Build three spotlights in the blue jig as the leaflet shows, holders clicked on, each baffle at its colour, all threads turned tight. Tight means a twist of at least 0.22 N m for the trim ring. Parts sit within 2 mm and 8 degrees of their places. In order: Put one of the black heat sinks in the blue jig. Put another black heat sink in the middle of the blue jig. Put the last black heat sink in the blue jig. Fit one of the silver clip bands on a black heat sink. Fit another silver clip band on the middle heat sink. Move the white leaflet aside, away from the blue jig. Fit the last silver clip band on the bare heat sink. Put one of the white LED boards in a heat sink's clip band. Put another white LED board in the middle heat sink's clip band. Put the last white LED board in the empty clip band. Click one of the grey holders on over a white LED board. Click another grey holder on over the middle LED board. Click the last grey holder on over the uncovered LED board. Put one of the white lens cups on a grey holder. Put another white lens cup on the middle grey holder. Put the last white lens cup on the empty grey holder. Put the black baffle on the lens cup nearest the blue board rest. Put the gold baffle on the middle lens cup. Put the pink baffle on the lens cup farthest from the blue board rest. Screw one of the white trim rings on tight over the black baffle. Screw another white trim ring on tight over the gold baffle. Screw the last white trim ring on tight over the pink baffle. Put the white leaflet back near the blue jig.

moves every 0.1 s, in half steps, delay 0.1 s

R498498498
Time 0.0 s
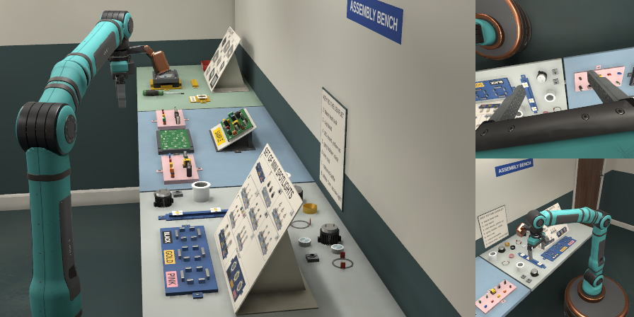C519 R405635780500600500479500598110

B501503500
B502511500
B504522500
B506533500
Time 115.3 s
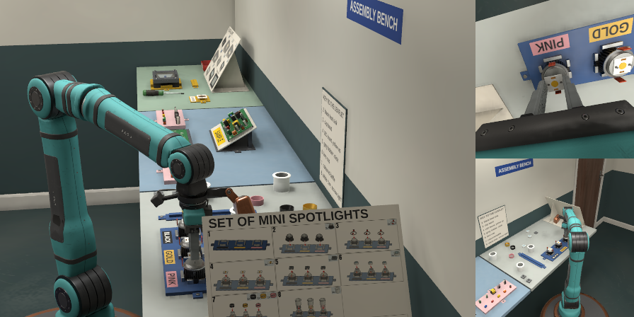C519 R467695641500600500486500599029

hold
hold
R496502501
R496506501500502498500
R496510501
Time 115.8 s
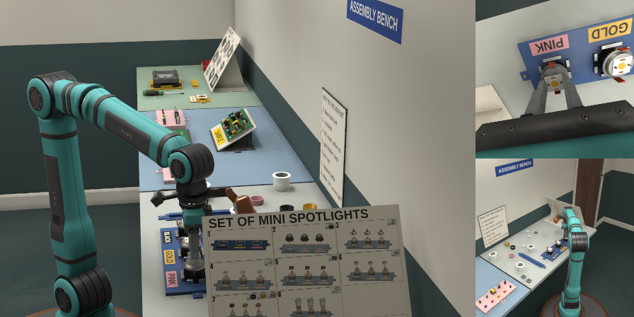C519 R467695641500600500486500599029

R498512502
R498514502
R498514502
R498510502
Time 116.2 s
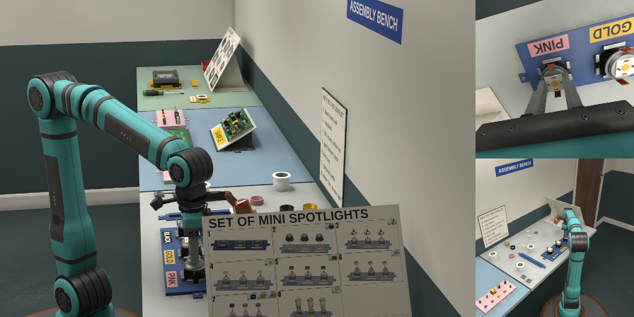C519 R467697641500600500486500599029

hold
hold
hold
R498498502500500500511
hold
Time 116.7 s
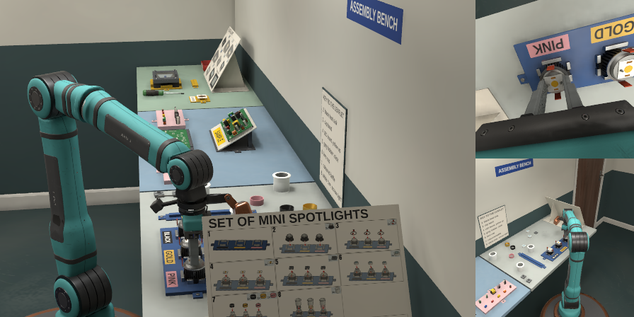C519 R467699641500600500486500599029

hold
hold
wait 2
R498482502
R504468503500498500500
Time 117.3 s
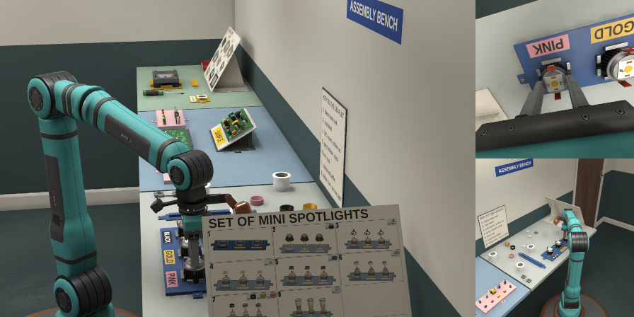C519 R467699641500600500486500599040

R525456511500492500500
R552456521500480500500
R586468533500462500500
R610486541500442500506
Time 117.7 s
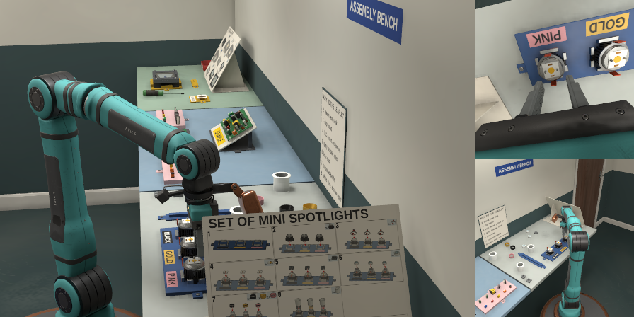C519 R474691644500600500476500597040

R624504547500426500500
R627514549500416500500
R626520548501408498500
R627522548501404498500
